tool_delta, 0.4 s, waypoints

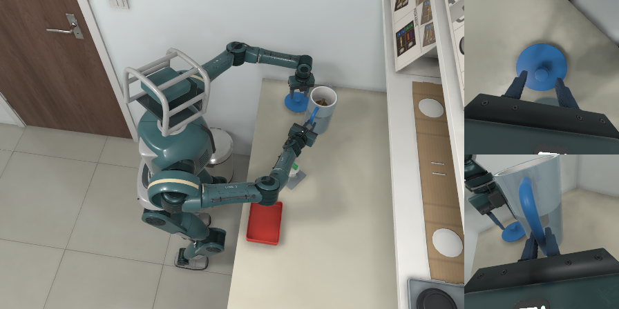R 340 1433 998, 50 31 81, 85 1 -53, 16. L 309 1488 1203, 1 100 0, 99 0 17, 56. Base. Camera 1548, 0 86 51, 100 0 0

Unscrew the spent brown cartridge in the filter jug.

R500500500500500500484 L459516346500501524488 B500500500
